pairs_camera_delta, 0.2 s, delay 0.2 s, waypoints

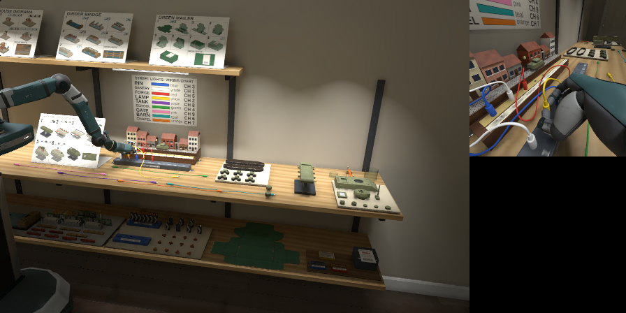R -639 -13 2164, -1 45 89, 100 -1 2, 2, tips 17 34 107, 18 57 108, 7 45 63. Base. Camera 822, 4 -94 -35

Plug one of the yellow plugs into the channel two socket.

position x=+0 y=+3 z=+1 rotation rx=-1.2 ry=-0.6 rz=-0.6 grip=-2 thumb thumb_x=+1 thumb_y=+6 thumb_z=-3 index index_x=+1 index_y=-5 index_z=-2 middle middle_x=+0 middle_y=-1 middle_z=+1 | base forward=-1 left=+0 turn_left=+0.0
